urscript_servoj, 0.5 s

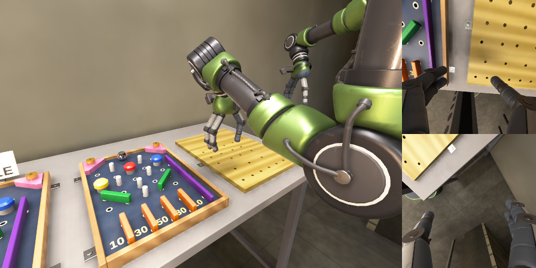R joints -14 74 2 10 -115 15, 684 -52 184, 0 0 -100, 100 0 0, 126, tips 0 -75 146, 12 74 147, -12 74 147. L joints 31 -10 126 43 -108 109, 376 312 116, 0 0 -100, 54 -84 0, 80, tips 0 49 145, 12 -48 147, -12 -48 146. Torso joints 723. Base. Camera -129 412 336, 93 -5 -36, -5 -100 0
servoj([-0.2457, 1.2835, 0.0405, 0.1719, -2.0021, 0.2630]) # right
rq_move(0) # right
set_thumb([0.000, -0.075, 0.146]) # right
set_index([0.012, 0.074, 0.147]) # right
set_middle([-0.012, 0.074, 0.147]) # right
servoj([0.5354, -0.1766, 2.2024, 0.7471, -1.8911, 1.8966]) # left
rq_move(94) # left
set_thumb([0.000, 0.049, 0.145]) # left
set_index([0.012, -0.048, 0.147]) # left
set_middle([-0.012, -0.048, 0.146]) # left
set_torso([0.723])
set_base([0.000, 0.000, 0.0000])

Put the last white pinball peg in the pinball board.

halt
